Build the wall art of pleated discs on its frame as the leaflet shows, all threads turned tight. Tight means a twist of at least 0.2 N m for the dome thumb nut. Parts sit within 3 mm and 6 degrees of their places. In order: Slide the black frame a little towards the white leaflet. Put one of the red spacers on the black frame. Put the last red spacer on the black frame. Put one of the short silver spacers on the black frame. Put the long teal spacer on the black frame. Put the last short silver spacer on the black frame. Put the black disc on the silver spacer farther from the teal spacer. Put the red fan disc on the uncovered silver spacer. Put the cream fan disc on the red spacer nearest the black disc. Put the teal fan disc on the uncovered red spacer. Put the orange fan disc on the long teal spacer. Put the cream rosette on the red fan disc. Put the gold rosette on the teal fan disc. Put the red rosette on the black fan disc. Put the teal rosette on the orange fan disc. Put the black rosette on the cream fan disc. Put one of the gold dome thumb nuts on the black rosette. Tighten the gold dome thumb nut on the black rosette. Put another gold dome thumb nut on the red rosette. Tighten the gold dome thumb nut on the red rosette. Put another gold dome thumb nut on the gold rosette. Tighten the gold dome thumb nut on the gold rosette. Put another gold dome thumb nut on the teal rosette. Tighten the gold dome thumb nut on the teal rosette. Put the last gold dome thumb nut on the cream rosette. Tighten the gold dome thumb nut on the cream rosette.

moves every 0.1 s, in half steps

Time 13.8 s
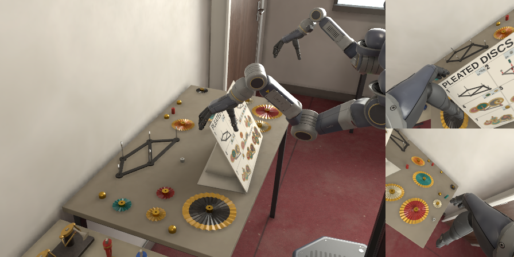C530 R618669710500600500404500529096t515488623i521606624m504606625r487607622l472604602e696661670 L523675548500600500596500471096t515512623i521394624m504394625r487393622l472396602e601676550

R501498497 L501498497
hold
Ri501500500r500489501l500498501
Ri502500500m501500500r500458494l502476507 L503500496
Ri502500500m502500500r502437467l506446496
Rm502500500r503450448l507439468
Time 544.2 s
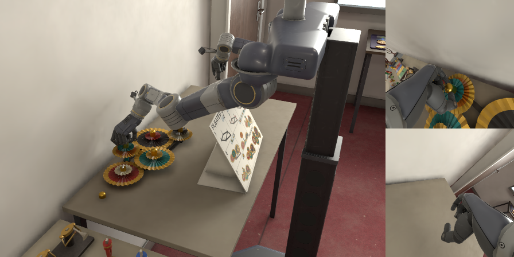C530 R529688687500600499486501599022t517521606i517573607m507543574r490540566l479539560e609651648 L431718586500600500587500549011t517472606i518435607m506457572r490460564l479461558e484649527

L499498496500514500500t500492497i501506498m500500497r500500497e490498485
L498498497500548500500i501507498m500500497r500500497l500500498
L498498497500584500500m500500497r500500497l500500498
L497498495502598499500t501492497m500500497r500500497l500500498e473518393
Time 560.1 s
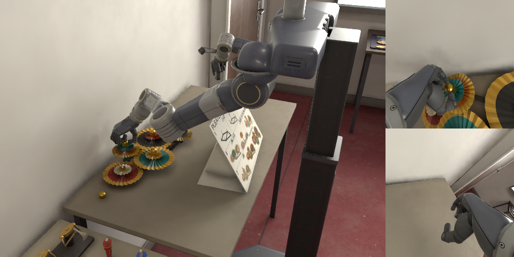C530 R529687687500600499485501599022t517521606i517573607m507543574r490540566l479539560e609651648 L430718586501600500600499501011t518472606i518435608m506457570r490460562l479460556e480653511

L501500497501598502500m500500497r500500497l500500498
L500500500501596502500i501509496m500500497r500500497l500500498e486492435
L500500500500586500500
L500500500500574500500m500500497r500499498l500499498
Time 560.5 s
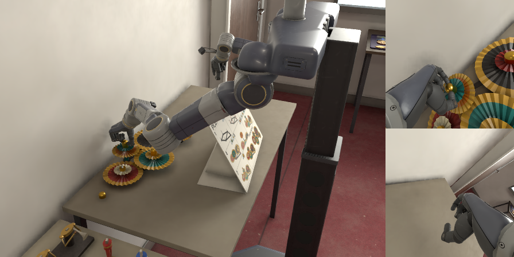C530 R529687687500600499485501599022t517521606i517573607m507543574r490540566l479539560e609651648 L430718586500600500581500441011t518472606i518435608m506457566r490460559l479460554e477651496

L500500500500566500500
L500500500502562499500
L500500500503558501500m500499498r500499499l500499499
L500500500501558502500
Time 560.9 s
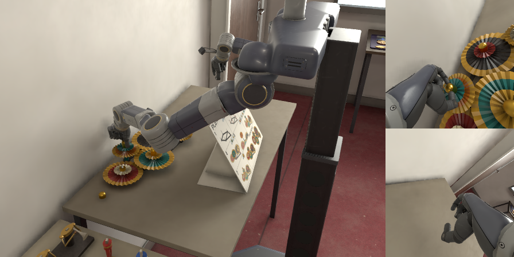C530 R529687687500600499485501599022t517521606i517573607m507543574r490540566l479539560e609651648 L430718586501600500539500408011t518472607i517436608m506456564r490459557l478459552e476650495

L500500500500562500500
L500500500500566500500t499493497m500499500r499499499l500500499
L503500501501550502500
hold
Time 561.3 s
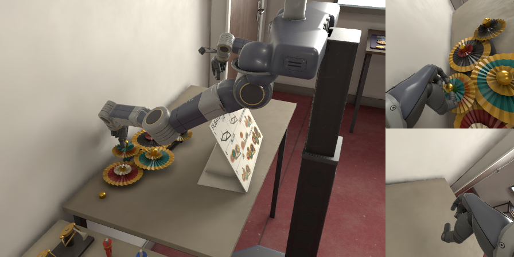C530 R529688687500600499485501599022t517521606i517573607m507543574r490540566l479539560e609651648 L430718587500600500497500400012t519472607i518436608m506455563r490458556l478458551e476649505

L502500499500506500500
hold
hold
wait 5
L502500499500498500500t499496498i501505498
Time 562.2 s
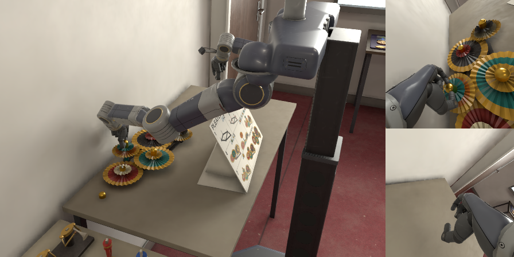C530 R529687687500600499485501599022t517521606i517573607m507543574r490540566l479539560e609651648 L430718587500600500494500400012t519472606i518436608m506455563r490458556l478458551e476648506

L502500499499490498500t500499500i500501500
L501500497499466498500t500502500i500499500
L502500496500444500500t500503500i500497500
L504500495500436500500t499504500i499496499
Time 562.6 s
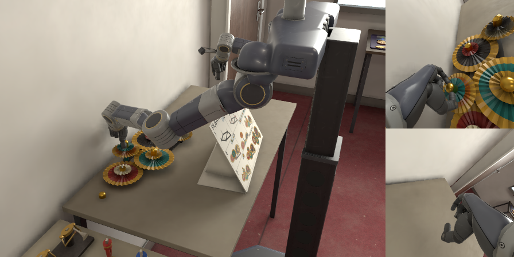C530 R528688687501600499485501599022t517521606i517573607m507543574r490540566l479539560e609651648 L429718586500600500518500402015t519474607i517434608m506455563r490458556l478458551e476651499

L505498497500438500500t499505501i499494500m500501502r500501502l500501501e495494470
L503498498500440500500t499502500i500496500m500501506r500500504l500501504
L503500498500438500500i500498500r500501503l500501503
L503500498502432499500t499499499m500500506r500501506l501501505e514522510
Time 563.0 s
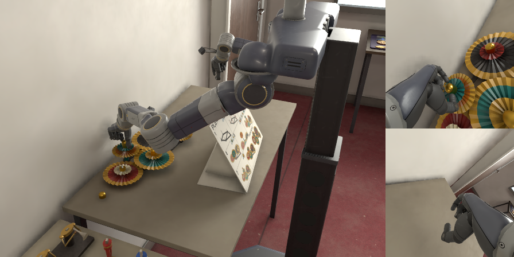C530 R529687687500600499486501599022t517521606i517573607m507543574r490540566l479539560e609651648 L430718586500600499560499420020t518478607i517429608m506456568r490458559l478460554e475650494

L502498496502426499500m500500505l501500503
L501498494500416500500m500501505r500501504l500500503
L502498496498406501500r500500502l500500502
L502500496498398501500r500500502
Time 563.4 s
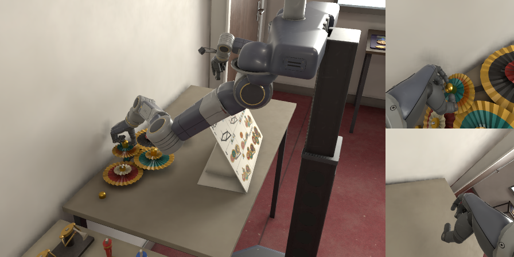C530 R529687687500600499486501599022t517521606i517573607m507543574r490540566l479539560e609651648 L430718586501600500595500470019t517477606i517429608m506457574r490460565l478460558e480655502

L502500496498394501500e517486606
L503500498498402501500l501500501
L503498498500418500500
L504498495499430498500l501501501
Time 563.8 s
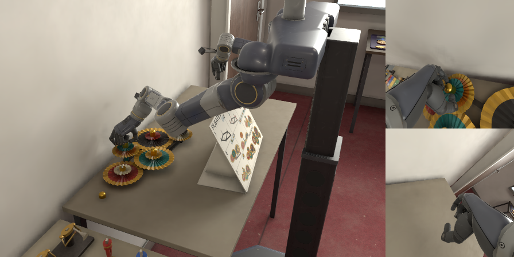C530 R529688687501600499485501599022t517521606i517573607m507543574r490540566l479539560e609651648 L430718586500600501592500540019t517477606i517429608m506457574r490460566l479460559e484651524

L504498495499446498500
L505498497500472500500
hold
hold
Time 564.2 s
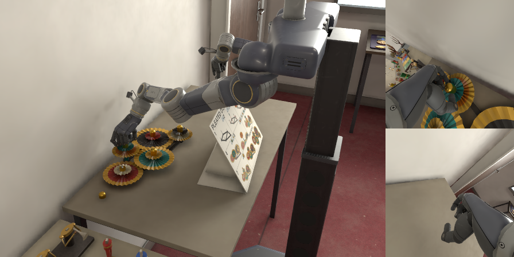C530 R529688687500600499486501599022t517521606i517573607m507543574r490540566l479539560e609651648 L431718586500600500578500562019t517477606i517429608m506457574r490460566l479461560e488647534

hold
hold
hold
L502498496
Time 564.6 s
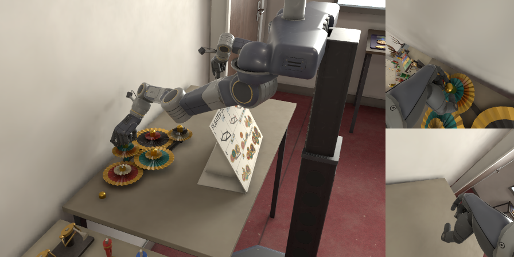C530 R529688687500600499485501599022t517521606i517573607m507543574r490540566l479539560e609651648 L431718586500600500579500562019t517477606i517429608m506457574r490460566l479461560e488647534

hold
hold
hold
L502498496500504500500t500495500i500505500
L502498496500506500500
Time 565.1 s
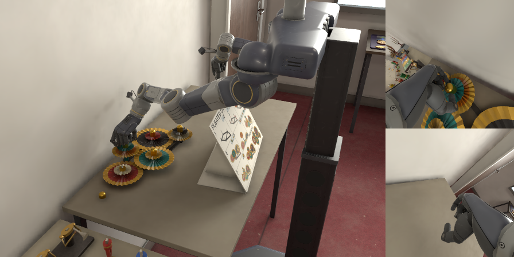C530 R529688687500600499485501599022t517521606i517573607m507543574r490540566l479539560e609651648 L431718586500600500579500561018t517476606i517430608m506457574r490460566l479461560e488648534

L502498496500506500500i500505500
L502498496500504500500i501505500
L502498496500504500500t500503500i500501499
L501498497500512500500t500496498i501507497m500500499r500500499l500500499
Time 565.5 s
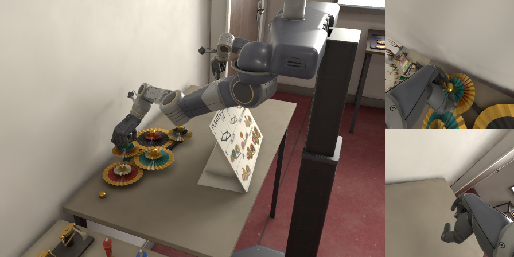C530 R529688687500600499485501599022t517521606i517573607m507543574r490540566l479539560e609651648 L431718586500600500582500558013t517474606i517434608m506457574r490460566l479461560e487648532

L499498498500538500500t501488495i502512493m500500497r500500497l500500497
L499498496500564500500t502483493i504517491l501500497e471526416
L499498496503582501500i503516491m500500497r500500497
L499498498502594499500t502482492i502518490m500500497r500500497l501499498
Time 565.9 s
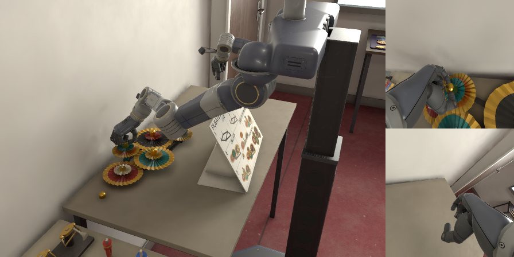C530 R529687687500600499485501599022t517521606i517573607m507543574r490540566l479539560e609651648 L431718585500600500598500518011t518472606i521436608m506457571r490460563l479461557e482654515

L498498501500600500500i501518490m500500497l500500498e483510408
L500500500500602500500m500500497r500500497l500500498
L500500500502596499500m500500497r500500497l500500498
L502500499502584499500e486484457
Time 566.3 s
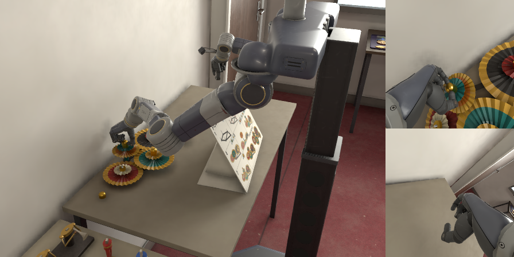C530 R529687687500600499485501599022t517521606i517573607m507543574r490540566l479539560e609651648 L430718586501600500584499446010t519472607i517435608m506457567r490460560l479461554e479655498

L503500501501576502500m500500497r500499498l500499498
L503500501501570502500
L503500501500564500500
L503500501500562500500t499483492i504519489m500499499r500499498l500499499
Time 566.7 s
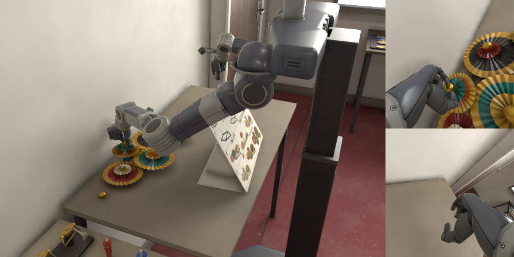C530 R528687687500600499485501599022t517521606i517573607m507543574r490540566l479539560e609651648 L430718586501600500546499411010t520472606i517435608m506457564r490459558l478460552e476651495

L503500501500552500500
L504498499501528502500
L504498499501510502500m500499499r499498499l500499499
hold
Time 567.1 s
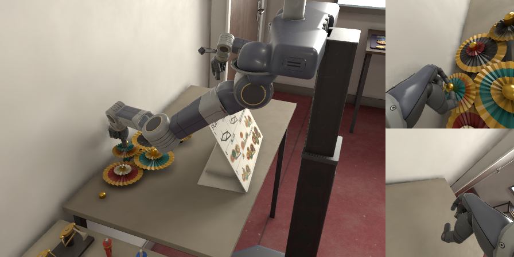C530 R528688687500600499485501599022t517521606i517573607m507543574r490540566l479539560e609651648 L429718586500600500524500403011t520472607i517436608m506456563r490459556l478459551e476651498

hold
hold
L504500499500520500500
L504500499500538500500
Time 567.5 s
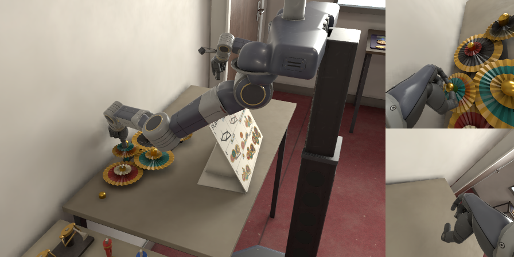C530 R529687687500600499485501599022t517521606i517573607m507543574r490540566l479539560e609651648 L429718586500600500515500401011t521472607i517436608m506455563r490457556l478458551e476651499

L504500499500546500500
L504500499500546500500t497483491
L506500498500532500500
hold
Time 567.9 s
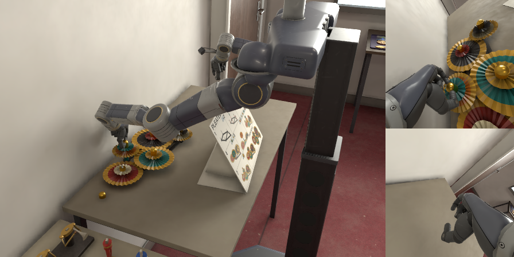C530 R528688687501600499485501599022t517521606i517573607m507543574r490540566l479539560e609651648 L429718587500600500490500401011t522472607i517436608m506455563r490457556l478458551e476648508

hold
hold
Lt495483491
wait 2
L503498498500500500500
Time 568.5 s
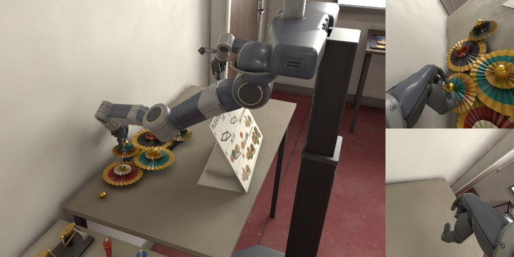C530 R529688687500600499485501599022t517521606i517573607m507543574r490540566l479539560e609651648 L429718587500600500490500401011t522472607i517436608m506455563r490457556l478458551e476648508

hold
Lt494482491i504519488
hold
L503498498500500500500
hold
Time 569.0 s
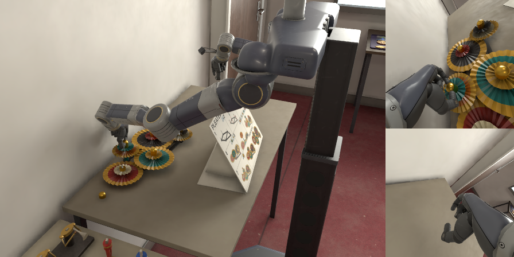C530 R529687687500600499485501599022t517521606i517573607m507543574r490540566l479539560e609651648 L429718587501600500491500400011t521472607i518436608m506455563r490457556l478458551e476648508

hold
hold
L505498497t498488495i503514492
L508498497t499496498i501505498
L508500497500500500500t500501500i500499500
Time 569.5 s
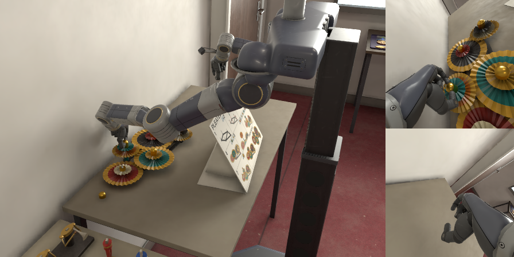C530 R528688687501600499485501599022t517521606i517573607m507543574r490540566l479539560e609651648 L429718587501600500492501400012t520472607i518435608m506455563r490457556l478458551e476649507

L507500496500494500500t500503500i500498500
L504500495498474501500t500504501i500496500
L501500494498452501500t499505501i499495499m500500501
L501498494500444500500t498503499m500501505r500501502l500501501
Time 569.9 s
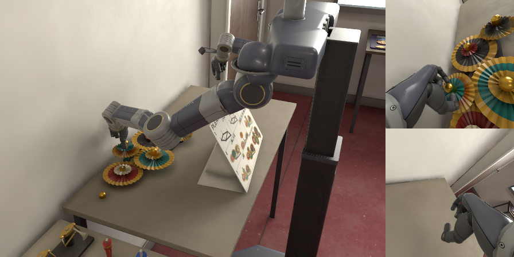C530 R529688687500600499486501599022t517521606i517573607m507543574r490540566l479539560e609651648 L430718586500600499516499401019t520477608i517430608m506455563r490457556l478458551e477651501

L502498496500446500500t497501499m500502507r500502506l501502505
L501498497500450500500m500502508r500501505l501503505e497496478
L501498497502454499500m500500506r501503504l501502505
L501498497502472499500m500499504r501502504l500500503
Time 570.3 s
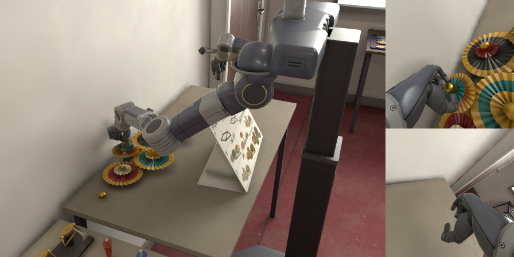C530 R529688687500600499486501599022t517521606i517573607m507543574r490540566l479539560e609651648 L430718586501600500549500413019t517477606i517429608m506457572r490460562l478461556e477652495

L503498498500490500500l500499503
Lr500500502l500500502
Lm500500501r499499502l501501502
Lt500496500i501504500
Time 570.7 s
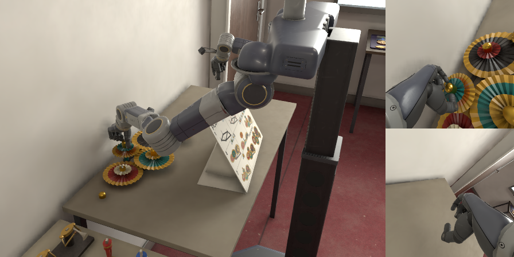C530 R529688687500600499485501599022t517521606i517573607m507543574r490540566l479539560e609651648 L430718586500600500551500414019t517477606i517429608m506456574r490460565l479461559e477652494

L501498497t500495500i501505500
L499498498500502500500i501505500
L499498498500504500500i500505500
L502498499500504500500t499503500i500505500
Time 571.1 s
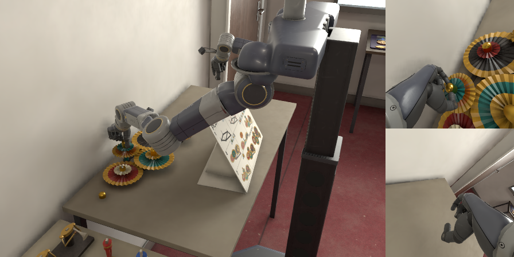C530 R529688687500600499485501599022t517521606i517573607m507543574r490540566l479539560e609651648 L430718586500600500550499413013t517473607i518434608m506456574r490460566l479461560e477652495

Lt499499499i500503499
L501500497500504500500t501491496i502509495m500500497r500499498l500499498
Lt502484494i503514492r500500497l501500497
L502498496503504501500t501490496i502509495m500500497l501500497
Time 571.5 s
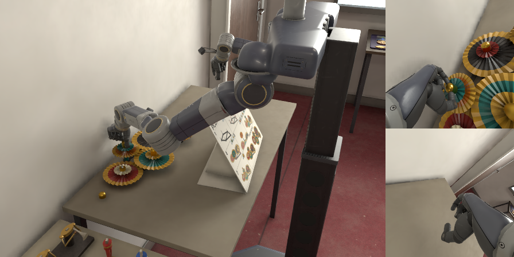C530 R529688687500600499485501599022t517521606i517573607m507543574r490540566l479539560e609651648 L430718586500600500547499412011t518473606i518436607m506456572r490460564l479461557e477652495

Lt500495498i501507497m500500497r500500497l501500497
L503498498500502500500t500493497i501509496m500500497r500500497
L502498499500504500500t500495498i501507497m500500497l500500498
L502498499500508500500m500500497r500499497l500500498
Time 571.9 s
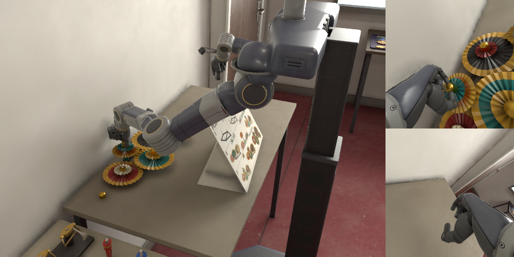C530 R529687687500600499485501599022t517521606i517573607m507543574r490540566l479539560e609651648 L430718586500600500545500411011t518472606i518435608m506456568r490460560l479461555e477652495

L502498499500522500500m500500497l500500498
L502498499500538500500m500500497r500499497l500499498
L502498499500546500500m500500497l500499498
L504498499500550500500t499494497i502510495m500499498r500499498
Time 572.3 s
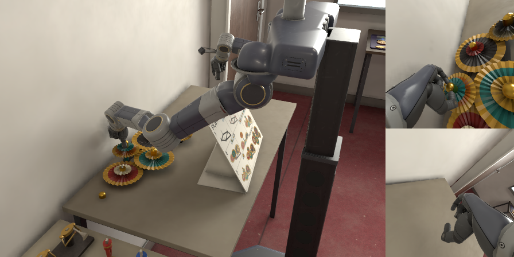C530 R528688687501600499485501599022t517521606i517573607m507543574r490540566l479539560e609651648 L429718586501600500518500402011t519472606i517435608m506456564r490459557l478460552e477652498

L504498499501552502500t498492496i502511494m500499498l500499499
L503498498501552502500t498490495i502513493r500499499
L502498499500534500500t498488494i503514492r500498499l500499499
Lt498486493i504516491
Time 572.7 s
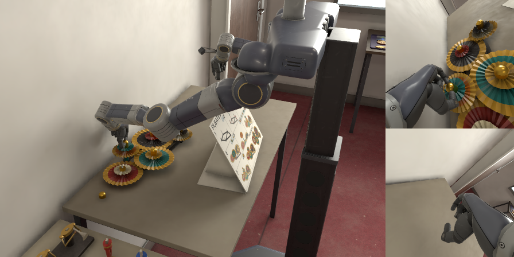C530 R529688687500600499486501599022t517521606i517573607m507543574r490540566l479539560e609651648 L429718587501600500490500401012t521472606i517435608m506455563r490458556l478459551e476648508

Lt497485493i504517491
L505498497i502517490
hold
hold
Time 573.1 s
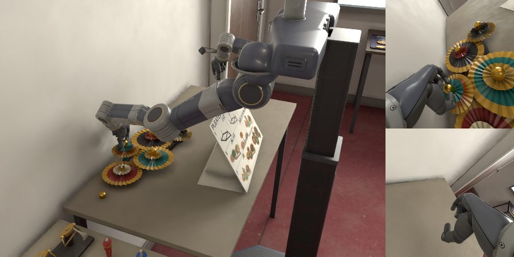C530 R529687687500600499486501599022t517521606i517573607m507543574r490540566l479539560e609651648 L430718587501600500488500401012t515472607i517435608m506455563r490457556l478458551e477648508

hold
hold
hold
hold
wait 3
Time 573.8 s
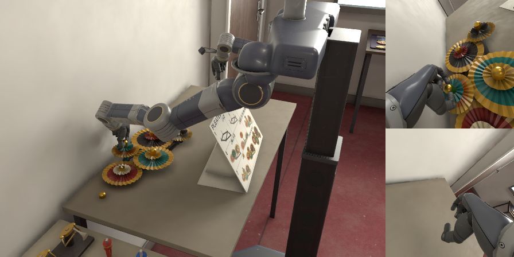C530 R529687687500600499485501599022t517521606i517573607m507543574r490540566l479539560e609651648 L430718587501600500488500401012t516472607i518435608m506455563r490457556l478458551e476648509

L495500496501496502500t503487495i503514492
L493500497501494502500t501495498i501506497
L493498497500494500500t499501500i499499500
L495500496498488501500t499502500i499498500
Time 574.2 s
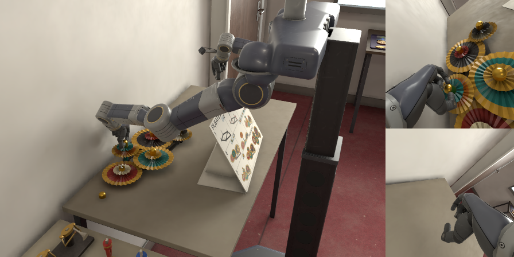C530 R529687687500600499485501599022t517521606i517573607m507543574r490540566l479539560e609651648 L430718587501600500491500400013t516473607i518435608m506455563r490457556l478458551e477649508

L494500494499464503500t499504501i499496500e496508457
L496500493498440501500t499505501i499496500e498512439
L503498493500432500500t500504500i499495500m500501505r500501502l500501501e498510446
L505496497503436501500t501502499m500502507r500502506l501502505
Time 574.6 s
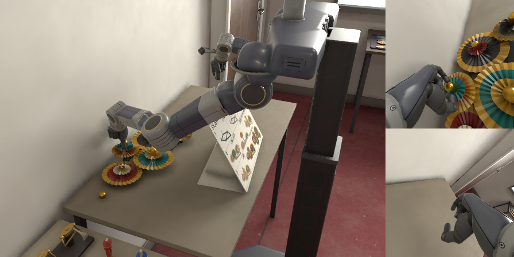C530 R528688687501600499485501599022t517521606i517573607m507543574r490540566l479539560e609651648 L429718586500600499528499404020t515478608i517430608m506456564r490457556l478459551e476651498

L505496497503438501500m500501509r500502504l501501504
L503498498500438500500i500500499r500503504l500500504
L503500498499434498500m500499504r500502504l500501504
L502500499500428500500l500501504e515522523
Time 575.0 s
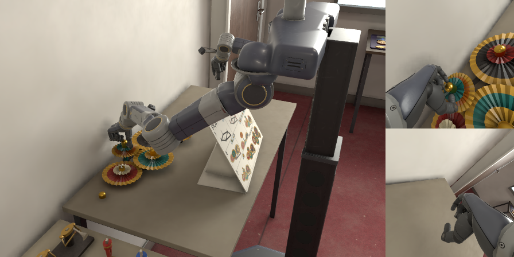C530 R529688687500600499486501599022t517521606i517573607m507543574r490540566l479539560e609651648 L430718586501600499573499432021t516478606i517428607m506456573r490461563l478461557e476651495

L501498497500416500500l501501503
L501498494500410500500m500500501r500499502
L502498496501438502500
hold
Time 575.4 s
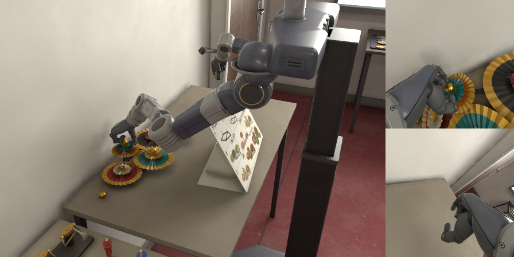C530 R529688687500600499486501599022t517521606i517573607m507543574r490540566l479539560e609651648 L430718586500600501597500476021t516478606i517428607m506456574r491460565l479461559e480655504

hold
L499498496
hold
L501498497
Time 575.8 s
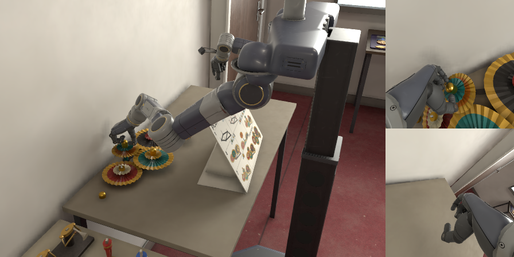C530 R528687687500600499485501599022t517521606i517573607m507543574r490540566l479539560e609651648 L430718586500600500597500476021t516478606i517428607m506456574r491460566l479461559e480655504

Lt501495500i500505500
L502500499
L502500499500502500500i501505500
L502498499500504500500t500498500i500505500
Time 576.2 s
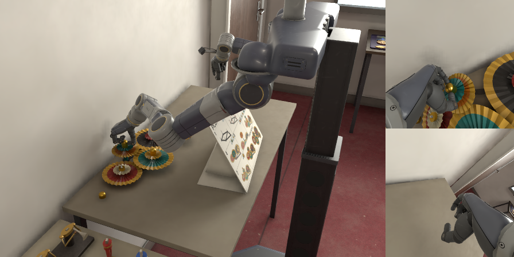C530 R529688687500600499486501599022t517521606i517573607m507543574r490540566l479539560e609651648 L430718586500600500597500475014t517474607i517433607m506456574r491460566l479461559e480655504

hold
L501498497500502500500t500501499i500502499
L502498499500504500500t501493497i502508496m500500498r499500498l500499498
L503498498500504500500t502486494i503514493m500500497r500500497l500500497
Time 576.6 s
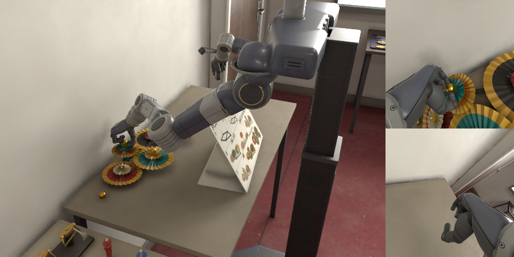C530 R529688687500600499485501599022t517521606i517573607m507543574r490540566l479539560e609651648 L430718586500600500596500473012t517473606i518436607m506456573r490460564l479461558e480655504

L503498498500504500500t502483493i503516491m500500497r500500497l501500497
Lt501483493i503518491m500500497r500500497l501499497
L502498499500502500500t502482492m500500497r500500497l501499498
L501500497500504500500i504519490m500500497r500500497l500500498
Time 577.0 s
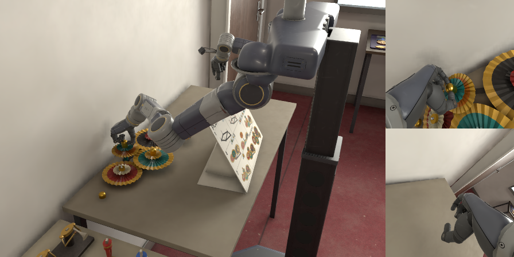C530 R529687687500600499485501599022t517521606i517573607m507543574r490540566l479539560e609651648 L430718586500600500596500471011t518472607i517435608m506456570r490460561l479460555e480655503

L501500497500518500500m500500497r500500497l500500498
L502500499500544500500
L500500500502562499500m500500497r500499498l500499498
L501500502503566501500e490488471
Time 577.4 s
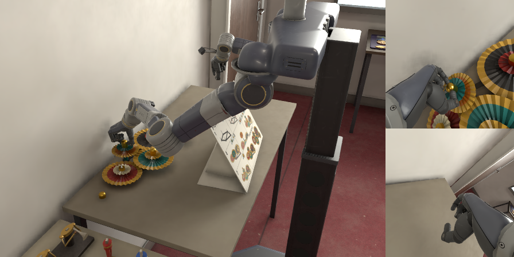C530 R528687687500600499485501599022t517521606i517573607m507543574r490540566l479539560e609651648 L429718586501600500580499441011t523472607i517436608m507456566r491460558l479460553e479655498

L501500502501552502500t496483491m500500497l500499498
L504500502501526502500m500499498r499499499
hold
L506500501500504500500
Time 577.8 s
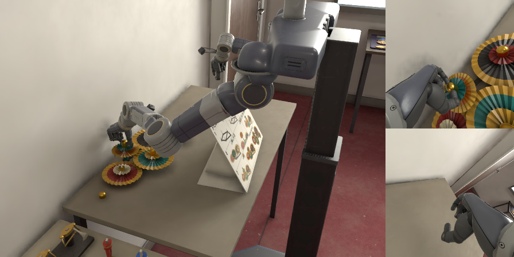C530 R528687687500600499485501599022t517521606i517573607m507543574r490540566l479539560e609651648 L429718586500600500570500428011t524472607i517435609m507455563r490459557l478459551e478653495

Lt493483491i504519488r500499499l500499500
R502498499
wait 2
L502498499500500500500t492483491r500499499
hold
